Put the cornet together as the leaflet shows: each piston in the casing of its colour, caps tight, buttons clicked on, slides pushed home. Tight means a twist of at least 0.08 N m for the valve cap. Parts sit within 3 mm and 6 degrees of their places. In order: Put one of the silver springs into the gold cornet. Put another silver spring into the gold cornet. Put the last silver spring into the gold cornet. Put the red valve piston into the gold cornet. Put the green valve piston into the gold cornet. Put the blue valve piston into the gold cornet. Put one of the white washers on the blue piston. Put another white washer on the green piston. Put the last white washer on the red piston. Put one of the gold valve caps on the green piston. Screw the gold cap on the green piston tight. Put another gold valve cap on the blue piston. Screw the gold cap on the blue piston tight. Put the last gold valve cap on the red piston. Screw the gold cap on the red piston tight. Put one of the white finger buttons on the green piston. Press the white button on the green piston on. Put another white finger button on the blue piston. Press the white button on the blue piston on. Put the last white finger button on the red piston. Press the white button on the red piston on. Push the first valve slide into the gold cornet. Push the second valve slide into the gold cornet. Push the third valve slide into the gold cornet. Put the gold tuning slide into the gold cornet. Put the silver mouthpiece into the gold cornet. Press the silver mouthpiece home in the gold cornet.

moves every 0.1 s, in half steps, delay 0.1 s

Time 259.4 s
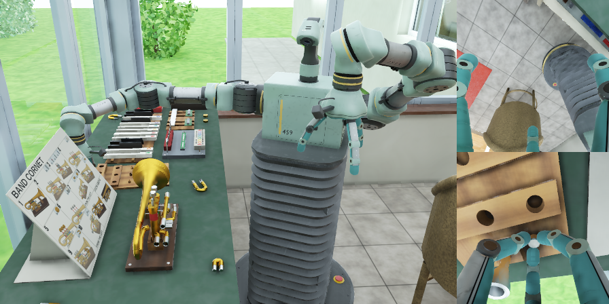C524 R365673567500600500440500420013t500487647i513507647m486508647e424603605 L561589452500600500406500534142t500582647i571459647m429459647e622550483

Ri493496496
Rt500505498
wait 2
R504478501
R509456502
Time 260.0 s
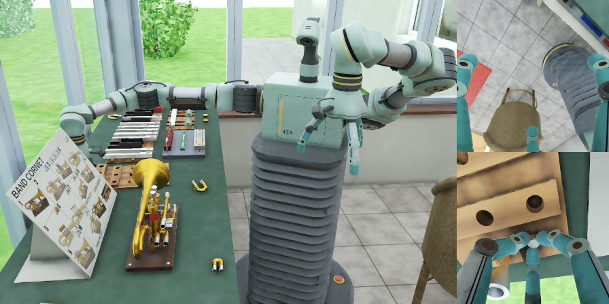C524 R365673567500600500440500420012t500487646i512507646m486508646e424603605 L561589452500600500406500534142t500582647i571459647m429459647e622550483

R527428503499492502500
R550412504499484502500
R584406507500472500500
R611410510500462500500
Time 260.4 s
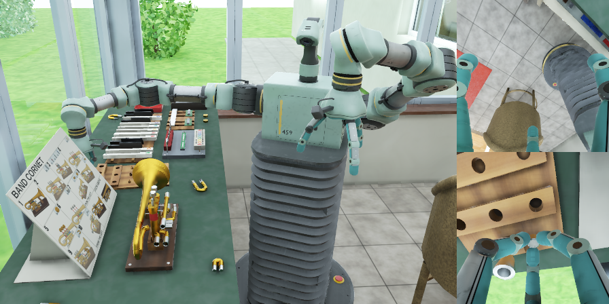C524 R369664567500600500443500418012t500487646i512507646m486508646e425601611 L561589452500600500406500534142t500582647i571459647m429459647e622550483

R630414510500456500500
R635416510500452500500
R638414501501448498500
R637416490501446498500
